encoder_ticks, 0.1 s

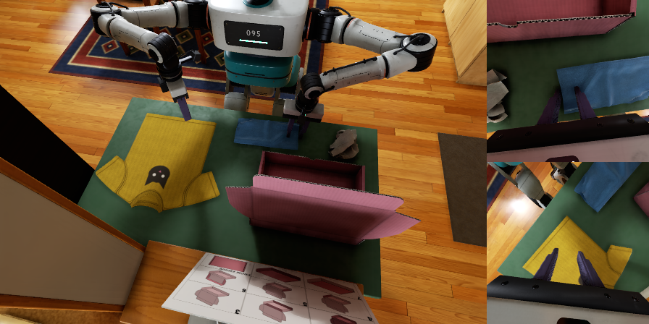R joints 114 45 -94 109 -70 97 -61, 410 -190 152, 0 0 -100, 82 57 0, 48. L joints 113 56 -116 131 97 -72 75, 340 194 14, 0 -9 -100, 7 -99 9, 34. Torso joints 207. Base. Camera 968 180 903, -46 -15 -87, -22 97 -5
3345,2565,984,3283,1255,3157,1355,48,3334,2685,732,3536,3155,1226,2898,34,207,0,0,2048

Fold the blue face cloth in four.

3345,2565,984,3283,1255,3157,1355,48,3331,2676,734,3534,3154,1229,2905,30,207,0,0,2048
